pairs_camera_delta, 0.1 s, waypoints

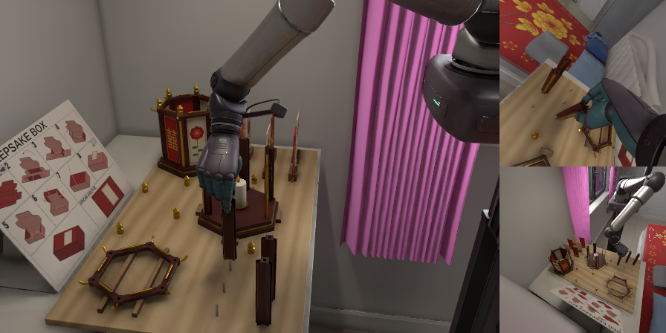R -42 73 923, 0 88 48, -17 47 -87, 2, tips 15 34 124, 16 59 125, 6 45 63, -10 42 56, -21 40 52. Base. Camera 696, 0 -88 -48

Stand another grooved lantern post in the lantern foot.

position x=+5 y=-35 z=-7 rotation rx=+0.1 ry=+6.7 rz=+3.5 grip=-2 thumb thumb_x=+1 thumb_y=+9 thumb_z=-3 index index_x=+1 index_y=-9 index_z=-3 middle middle_x=+0 middle_y=+0 middle_z=+0 ring ring_x=+0 ring_y=+0 ring_z=+0 little little_x=+0 little_y=+1 little_z=+0 | base forward=-1 left=-1 turn_left=+0.0
